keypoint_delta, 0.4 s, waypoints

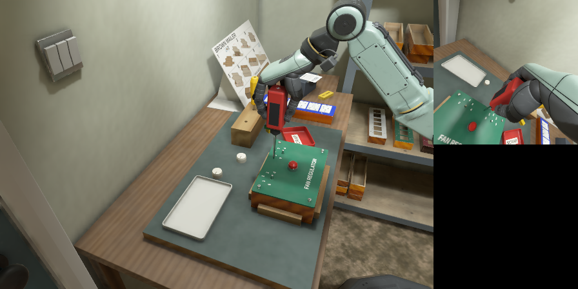R 130 399 659, 0 100 0, -91 0 41, 35, tips 24 27 149, 30 81 150, 9 80 149, -14 52 67. Base. Camera 649, -3 60 80, 100 6 0

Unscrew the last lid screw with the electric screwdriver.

R509500540488500506516500494t504557473i497471489m498473487r500500500 B500500500
